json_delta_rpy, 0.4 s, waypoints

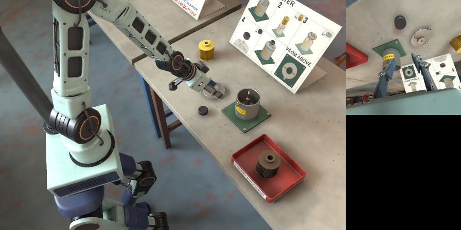R 502 125 136, 58 10 -81, -18 98 -1, 56. Base. Camera 227 -572 995, 8 59 -80, 96 -27 -10

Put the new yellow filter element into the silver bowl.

{"arm": {"position": {"x": 22.5, "y": 148.1, "z": -3.0}, "rotation": {"roll": 0.4, "pitch": -0.1, "yaw": 14.1}}}
